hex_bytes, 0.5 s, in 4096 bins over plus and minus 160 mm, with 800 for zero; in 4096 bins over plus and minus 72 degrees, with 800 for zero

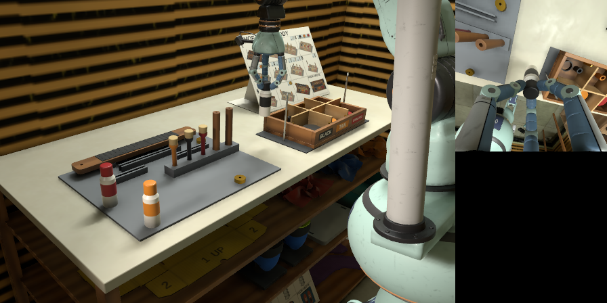R 118 328 1165, 1 100 0, 84 0 54, 21, tips 0 -19 146, 16 9 146, -15 9 147. Base. Camera 527, 1 43 91, 100 -2 0

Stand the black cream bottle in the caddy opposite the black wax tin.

A36CC88E97FC8017F9F57800800800800800800800800800800800800
